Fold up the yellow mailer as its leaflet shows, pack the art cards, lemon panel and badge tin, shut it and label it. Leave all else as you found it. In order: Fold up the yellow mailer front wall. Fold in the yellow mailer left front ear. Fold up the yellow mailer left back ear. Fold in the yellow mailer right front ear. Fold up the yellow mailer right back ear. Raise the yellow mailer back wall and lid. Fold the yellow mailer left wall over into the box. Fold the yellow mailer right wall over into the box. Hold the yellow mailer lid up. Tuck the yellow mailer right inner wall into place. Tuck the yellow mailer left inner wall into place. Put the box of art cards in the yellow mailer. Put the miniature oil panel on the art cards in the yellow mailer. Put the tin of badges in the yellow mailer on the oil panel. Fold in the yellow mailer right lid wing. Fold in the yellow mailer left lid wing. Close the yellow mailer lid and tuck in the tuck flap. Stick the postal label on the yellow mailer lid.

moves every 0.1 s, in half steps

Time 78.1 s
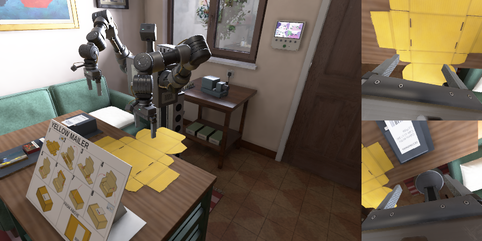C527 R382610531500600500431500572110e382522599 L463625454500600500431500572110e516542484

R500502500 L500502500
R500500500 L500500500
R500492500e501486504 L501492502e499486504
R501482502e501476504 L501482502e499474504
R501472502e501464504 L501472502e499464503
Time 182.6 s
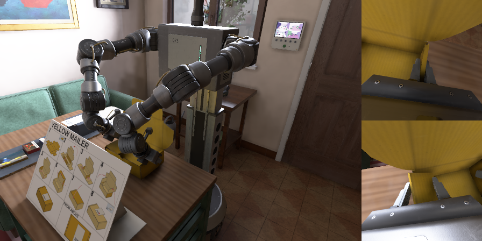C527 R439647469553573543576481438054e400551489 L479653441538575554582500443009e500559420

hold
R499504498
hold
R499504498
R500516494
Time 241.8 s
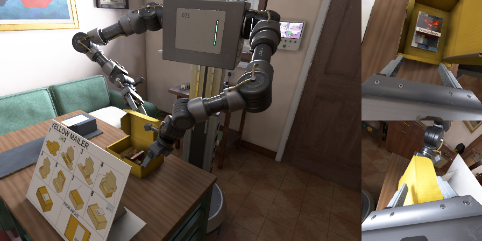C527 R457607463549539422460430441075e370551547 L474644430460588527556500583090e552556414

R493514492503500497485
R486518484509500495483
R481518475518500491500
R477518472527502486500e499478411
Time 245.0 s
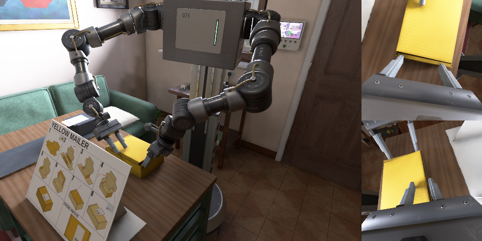C527 R440639437559569459444499417035e376546510 L474644430460588527556500583090e552556414

R498522501485500512500e523512462
R499518503488500508500e522510460
R499518503e522510460
R496516501e523510458
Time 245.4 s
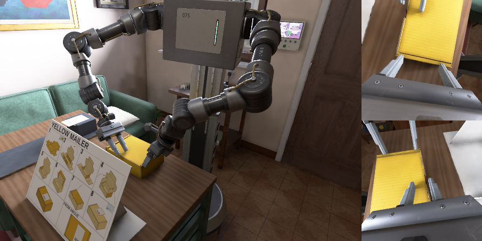C527 R440642437555569453444488418035e376548511 L474644430460587527556500583090e552556414

R496516501500500500500e523506456
hold
hold
hold
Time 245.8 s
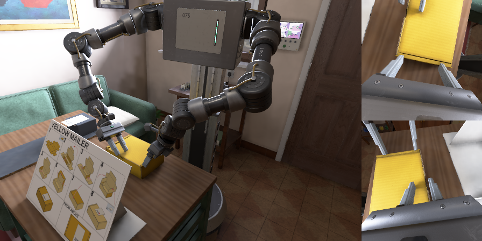C527 R441642437555568452444487418035e376548511 L474644430460588527556500583090e552556414

R486484509491494505489 L502494499
R474452517480488509500 L507470495497500497460
R452444527464480513500 L508450487497500497460
R435460544454472514500 L516448480495502493460
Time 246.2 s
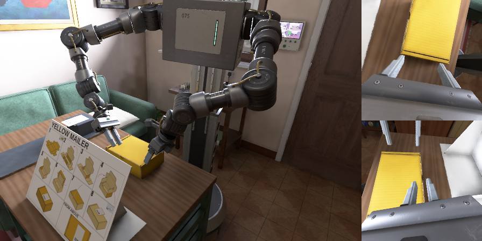C527 R435634439555565447452472417024e371543519 L475638428461588526556500583086e554552412

R426476554448468516500 L520452474495502493460
R422482551446470517500 L520458472495502493460e543452472
R421486547446470517500 L514476478498500494473
R421488547446470517500
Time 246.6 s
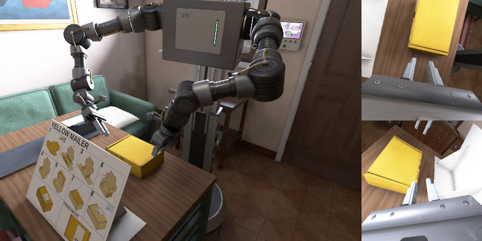C527 R417628451562548438480433429024e368541534 L479629422465591524557500582030e556543408

R425486545446470517500
R423486546446470517500
R420488545446470515500
R419490541446470515500
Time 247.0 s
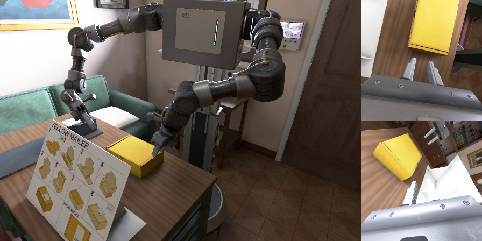C527 R401623462571532437504409458024e368545542 L480629422465591524557500582030e556543408

R420490539446470515500
R425492535450472513500
R450498522467484507500
R479504505485494501500
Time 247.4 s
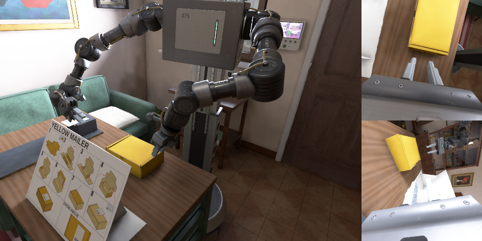C527 R390621469578522442518403487024e373558545 L479629422466591524557500582030e556543408

hold
hold
hold
hold
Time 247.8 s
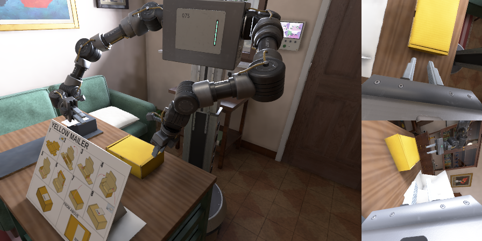C527 R390621468578522442518402487024e374558545 L479629422465591524557500582030e556543408

R494508496
R495506498 L500502506
hold
L499502504500500500500
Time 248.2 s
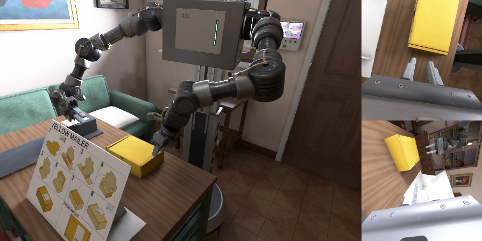C527 R390620469578522442518402487024e373558546 L480629422465591524557500582030e556543408

hold
hold
hold
hold
Re483470470 L499500503e535500490
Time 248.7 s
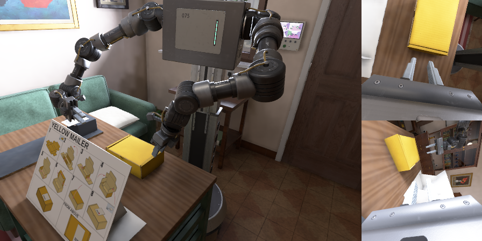C527 R390620469578522442518402487024e373558545 L480629422465591524557500582030e556544408

Le537502489
R493506498e477470472 Le536504487
Re477470472 Le536506487
Re477470472 Le538508487
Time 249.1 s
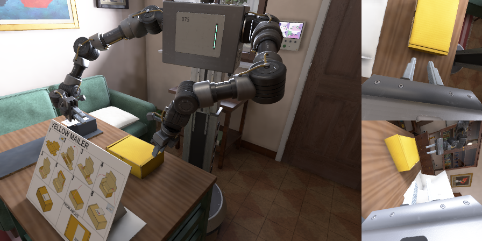C527 R390620468578522442518402487024e371557546 L480629422465591524557500582030e557545407

Re478472474 Le538510487
Re478472474 Le540512486
Re479472476 Le540512486
Re479474478 Le540512486
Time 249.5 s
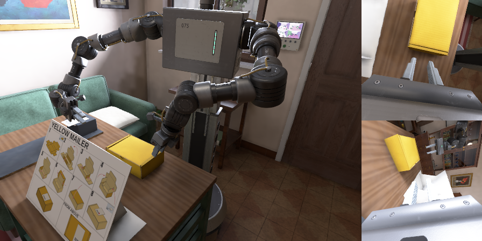C527 R390620469578522442518402487024e369556548 L480629422465591524557500582030e557547406

Re480476479 Le540514486
Re481476481 Le542516485
R492506496499502498500e482478485 L498500505e542518487
Re485480486 Le540518488
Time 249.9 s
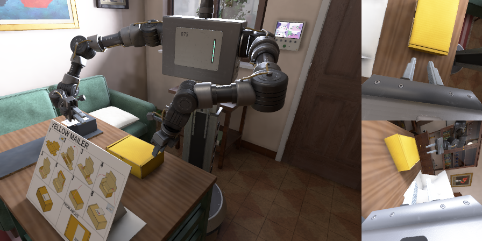C527 R390620468578522441518402487024e366556550 L480629422465591524557500582030e558550404

Re487484488 Le540518488
R495506498e490488489 Le542516487
Re490490491 Le543518489
R493504498e493492492 Le543518489
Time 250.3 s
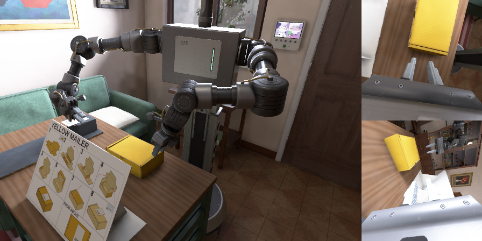C527 R390620468578522441518402487024e364557553 L480629422465591524557500582030e558553403

R495504498e494496494 Le543520489
R496504499e495500498 Le543520489
Re496504499 Le544520491
R496504499e498508501 Le544522491
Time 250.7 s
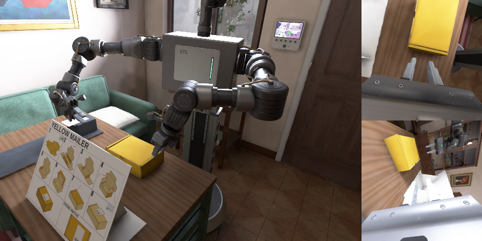C527 R390620469578522441517402487024e364559558 L480629422465591524557500582030e559557403

Re498512501 Le544522491
Re498514501 Le542520492
R496504499e499512496
R497502499497498499500e497510492
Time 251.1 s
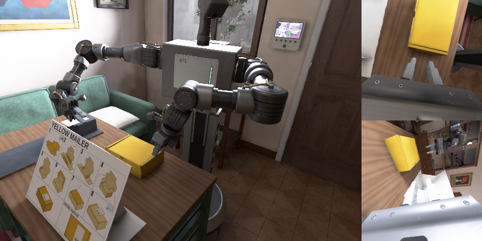C527 R390620469578522441517402487024e365564564 L480629422465591524557500582030e559560402

Re499510490 Le542518494
Re497506486 Le542518494
R496506499e497508486 L499506504e542518494
Re497506484 Le542516494
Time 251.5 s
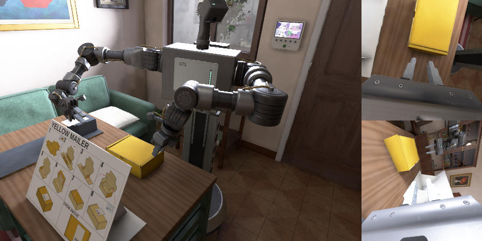C527 R390620469578521442517402488024e365568567 L480629422465591524557500582030e559561403

Re495502480 Le542514494
R497504499e495498479 L497502503e542512494
hold
hold
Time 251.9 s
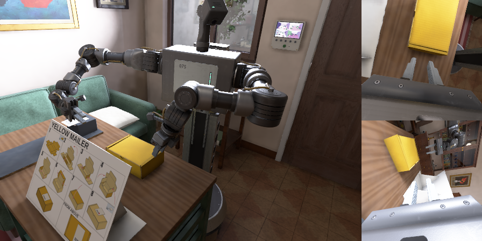C527 R390620469578521442517402488024e366571569 L480629422465591524557500582030e559562403

hold
hold
R456506526
R415508553
R395512562
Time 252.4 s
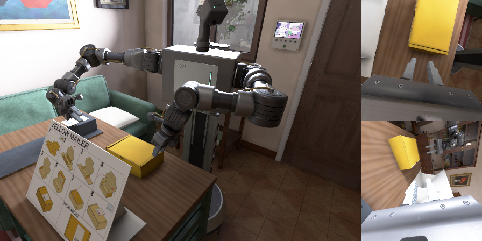C527 R385620472578521442517402488024e366571571 L480629422465591524557500582030e559562403

R395516558502500499500
R405518548503500501500
R413520541
R413526543500498500500
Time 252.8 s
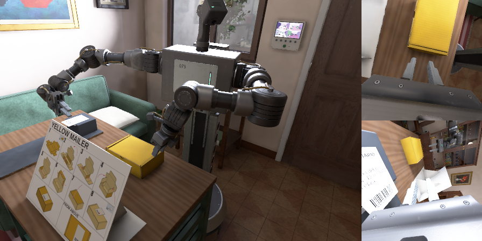C527 R364621487578524442519403486024e366573570 L480629422465591524557500582030e559562403

R409536549503498501500
R405548550506498504500
R412558546511498513500
R430558535512498517500
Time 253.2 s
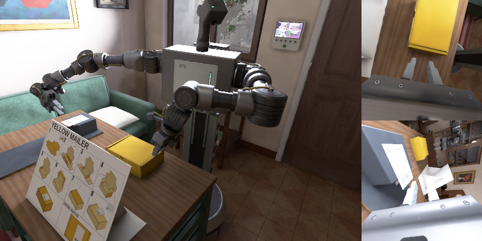C527 R348626498577529443523404482024e365578562 L480629422465591524557500582030e559562403

R456540520508498512500
hold
hold
hold
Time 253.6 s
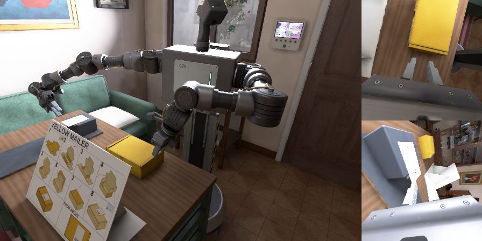C527 R345629500575535444528406479024e365579560 L480629422465591524557500582030e559562403

hold
hold
R481518500
hold
hold
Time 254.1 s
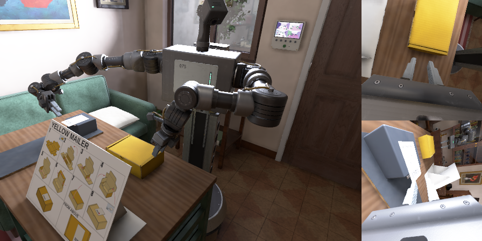C527 R344629500575535444528406479024e364579559 L480629422465591524557500582030e559562403

hold
R488540496499498498500
R492564490496500495500
R498566484493500492500
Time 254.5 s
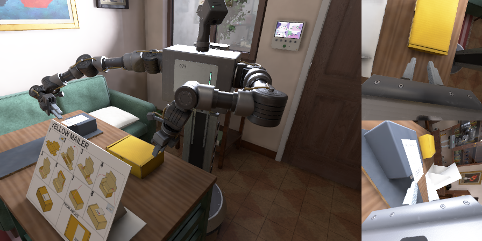C527 R345634499575533443526405480024e365584556 L480629422465591524557500582030e559562403

R502550482492498490500
R509530482492498488500
R513514483491498486500
R504508488
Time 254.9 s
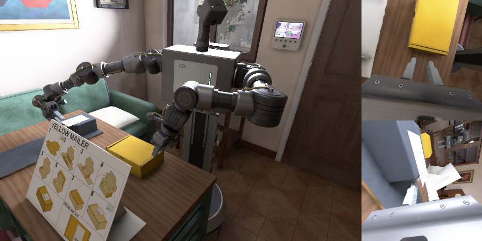C527 R349639496578522441517402487024e366592552 L480629422465591524557500582030e559562403

hold
R489510500500500500500
R490510501500500500497
hold
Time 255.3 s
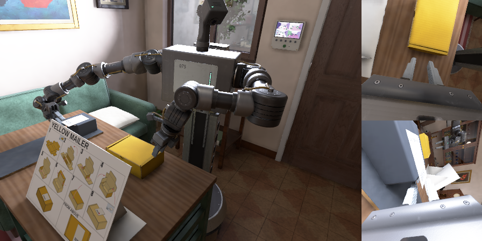C527 R350639495578521441516402487024e366592553 L480629422465591524557500582030e559562403

hold
R487510498500498500497
hold
R489508500500500500497
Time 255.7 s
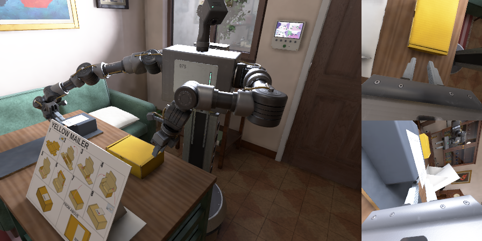C527 R350639495578521441516402487018e366592552 L480629422465591524557500582030e559562403

hold
R490508501500500500497
hold
R487510498500498500497
